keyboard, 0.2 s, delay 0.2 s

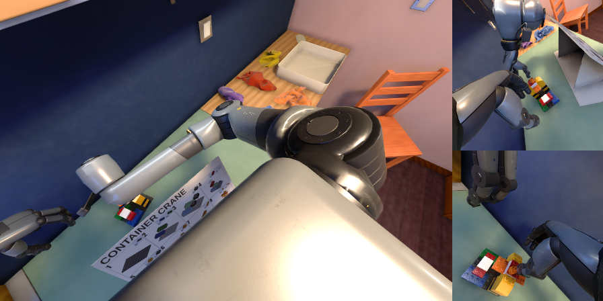R -402 553 176, -1 100 0, -93 -1 37, 43, tips 17 17 124, 26 76 124, 6 76 125, -13 40 66. L -455 488 30, 3 100 0, -44 1 -90, 50, tips 17 -13 124, 27 -80 124, 6 -80 125, -13 -40 67. Base. Camera 738, 0 86 51, 100 0 0

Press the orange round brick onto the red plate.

R> d24 r10 w1 z27 thumb 0 -3 0 index 0 2 0 middle 0 2 0
